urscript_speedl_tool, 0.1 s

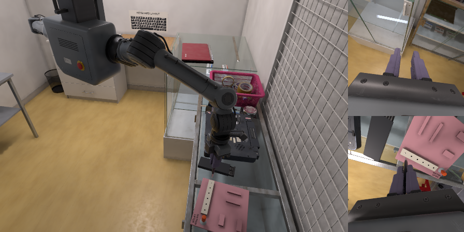R 172 658 570, 0 100 0, 33 0 -94, 9. L -383 593 1592, 74 67 3, 4 0 -100, 26. Base. Camera 1758, 1 60 80, 100 -2 0

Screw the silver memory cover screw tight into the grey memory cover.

speedl(in_tool([-0.004, 0.007, 0.084, 0.01, 0.00, -0.34]), a=5) # right
rq_move(254) # right
speedl(in_tool([0.000, 0.000, 0.000, 0.00, 0.00, 0.00]), a=5) # left
rq_move(183) # left
set_base([0.000, 0.000, 0.00])
